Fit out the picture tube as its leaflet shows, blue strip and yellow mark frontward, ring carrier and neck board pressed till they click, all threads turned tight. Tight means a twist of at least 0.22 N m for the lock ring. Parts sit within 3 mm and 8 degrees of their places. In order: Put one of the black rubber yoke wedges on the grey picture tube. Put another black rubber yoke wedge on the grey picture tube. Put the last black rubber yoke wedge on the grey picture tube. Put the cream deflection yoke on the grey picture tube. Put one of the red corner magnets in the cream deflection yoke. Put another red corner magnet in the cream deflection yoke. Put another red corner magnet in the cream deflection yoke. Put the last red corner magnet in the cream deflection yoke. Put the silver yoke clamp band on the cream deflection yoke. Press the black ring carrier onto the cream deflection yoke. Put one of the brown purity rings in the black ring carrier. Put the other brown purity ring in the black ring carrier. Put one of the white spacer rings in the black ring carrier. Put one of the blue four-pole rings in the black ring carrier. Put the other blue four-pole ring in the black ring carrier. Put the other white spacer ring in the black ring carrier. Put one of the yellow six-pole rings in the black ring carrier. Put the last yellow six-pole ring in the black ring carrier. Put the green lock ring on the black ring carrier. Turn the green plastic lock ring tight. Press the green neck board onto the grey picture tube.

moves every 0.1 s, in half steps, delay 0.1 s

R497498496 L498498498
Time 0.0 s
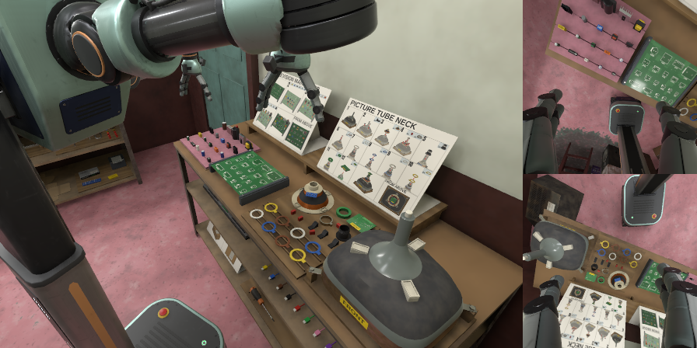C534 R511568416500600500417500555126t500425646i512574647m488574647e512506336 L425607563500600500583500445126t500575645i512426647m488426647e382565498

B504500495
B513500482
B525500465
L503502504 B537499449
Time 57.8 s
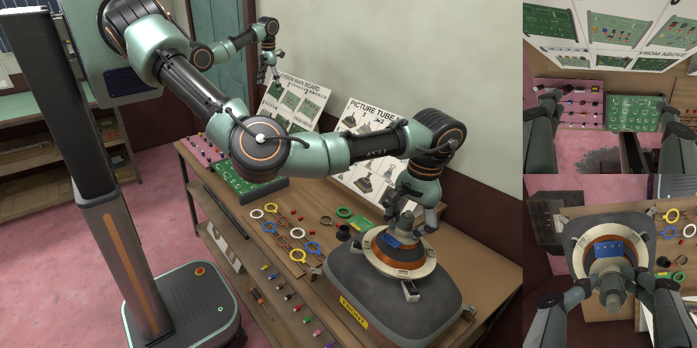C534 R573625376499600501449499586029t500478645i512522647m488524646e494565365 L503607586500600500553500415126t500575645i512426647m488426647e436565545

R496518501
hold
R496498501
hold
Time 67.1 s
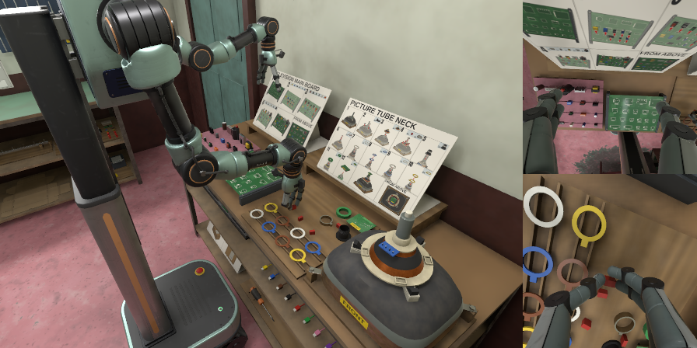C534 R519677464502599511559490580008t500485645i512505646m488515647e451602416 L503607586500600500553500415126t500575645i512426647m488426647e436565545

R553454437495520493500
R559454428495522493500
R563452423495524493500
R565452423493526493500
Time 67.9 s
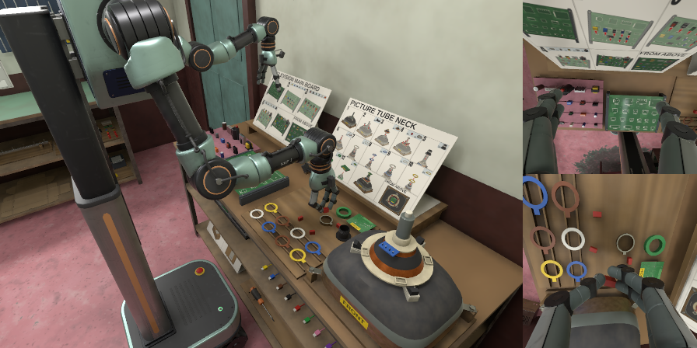C534 R543658436514599501580489559008t500485645i512505646m488515647e466598396 L503607586500600500553500415126t500575645i512426647m488426647e436565545

R565454423491524493500
R563454423491524493500
R563454423491524493500
R561456424491524495500t500502500m500494498
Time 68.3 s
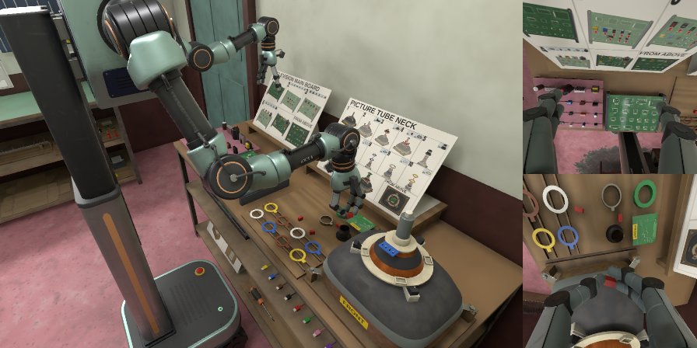C534 R557649420517598492589488544008t500485645i512505646m488515647e476592388 L503607586500600500553500415126t500575645i512426647m488426647e436565545

R563456423491524495500
R563458425491524495500
R551468437491520495500t500504499
R541478451493516497500
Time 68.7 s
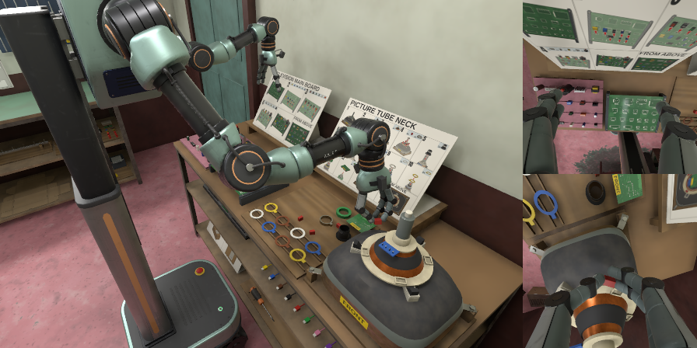C534 R571641403518597483595487529008t500484646i512505646m488514647e486585384 L503607586500600500553500415126t500575645i512426647m488426647e436565545

R522500472
R506518487498502498500
R497516496
hold
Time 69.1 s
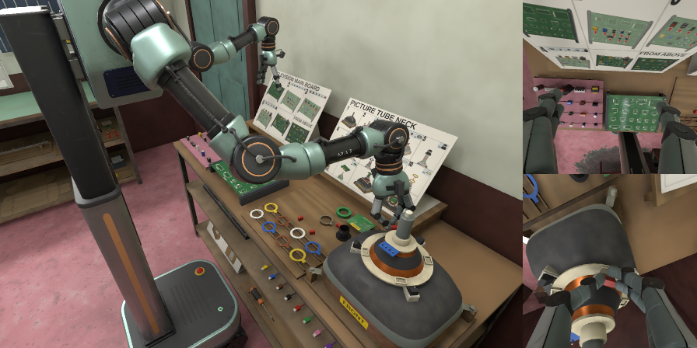C534 R577641396518596479597487522008t500485646i512505646m488514647e490582385 L503607586500600500553500415126t500575645i512426647m488426647e436565545

R496498501
hold
hold
hold
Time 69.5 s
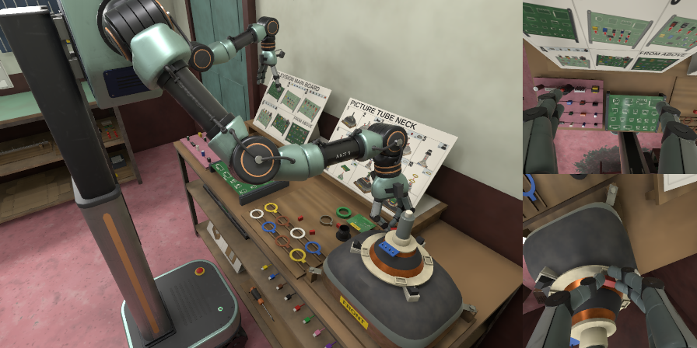C534 R577642396518596478597487523008t500485646i512505646m488514647e490582385 L503607586500600500553500415126t500575645i512426647m488426647e436565545

R496496503
hold
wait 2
R496500501502502500500
R496504501
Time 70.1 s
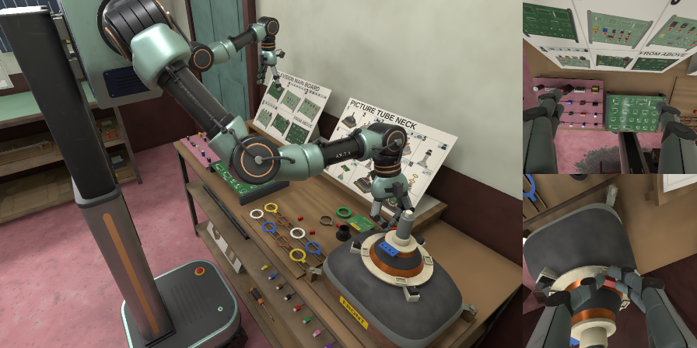C534 R577641396518596478597487523008t500485646i512505646m488514647e489582385 L503607586500600500553500415126t500575645i512426647m488426647e436565545

R498504498502500500500
R498504500
R496502501
R495500505
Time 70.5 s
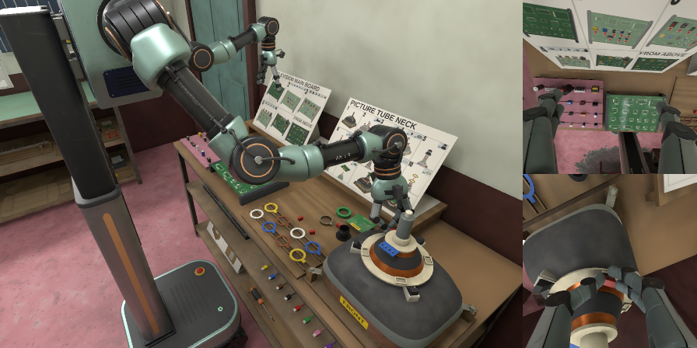C534 R577643396518596480597486522008t500485646i512505646m488514647e489582385 L503607586500600500553500415126t500575645i512426647m488426647e436565545

R494500503
R496500501502500500500
R497500496515500504500
R499500492530500509500
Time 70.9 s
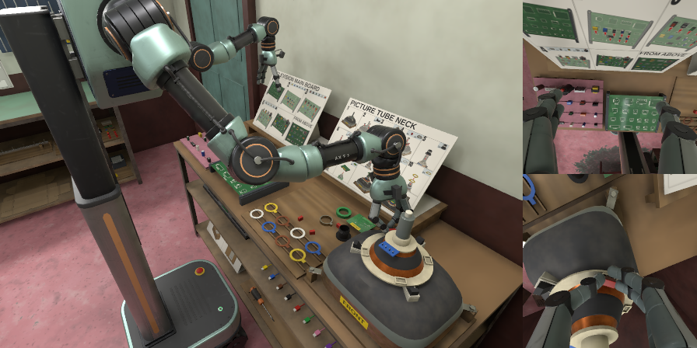C534 R576643397518597481597486522008t500485646i512505646m488514647e489582385 L503607586500600500553500415126t500575645i512426647m488426647e436565545

R502500488536500512500
R504498487534500513500
R503498493522500509500
hold
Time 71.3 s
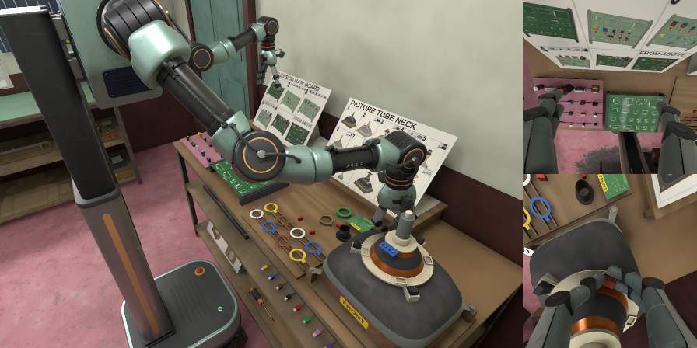C534 R577643395510599504598490519008t500484646i512505646m488513646e492577379 L502607586500600500553500415126t500575645i512426647m488426647e436565545

R498500500502500502500
hold
hold
R496494503485500492500
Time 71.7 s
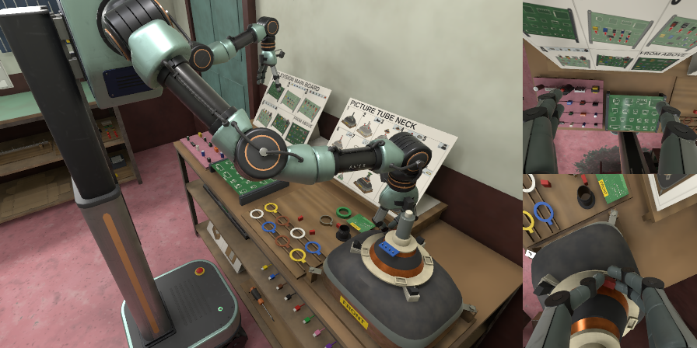C534 R577643395508599506598491519008t500484646i512505646m488513646e493576379 L503607586500600500553500415126t500575645i512426647m488426647e436565545

R495490507470500487500
R493492509463500486500
R495492509466500487500
R497492505477500494500
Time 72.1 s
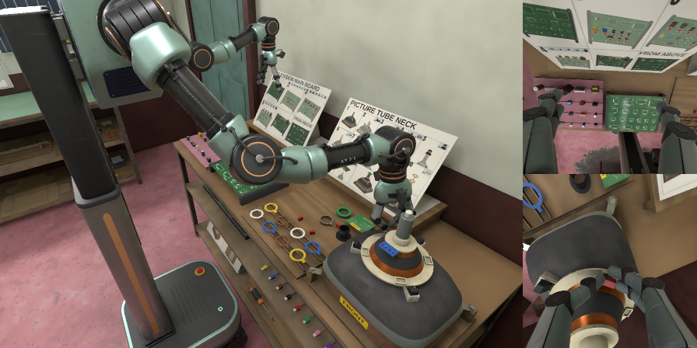C534 R576643396516598487597487521008t500485646i512505646m488514647e490580381 L503607586500600500553500415126t500575645i512426647m488426647e436565545

R498490500
R498492498
hold
hold
